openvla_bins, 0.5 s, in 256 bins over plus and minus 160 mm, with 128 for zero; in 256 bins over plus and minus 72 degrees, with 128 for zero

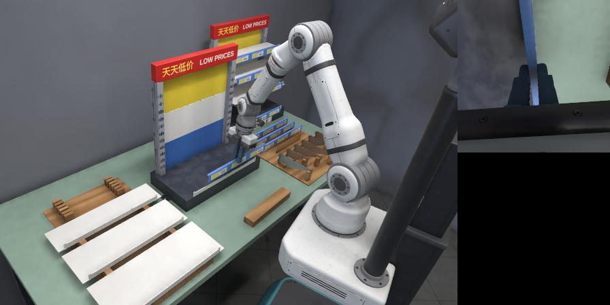R 35 25 1406, -17 86 48, 72 45 -54, 9. Base. Camera 937, 8 -82 -57

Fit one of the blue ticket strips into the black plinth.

102 147 113 128 128 128 0 128 128 128
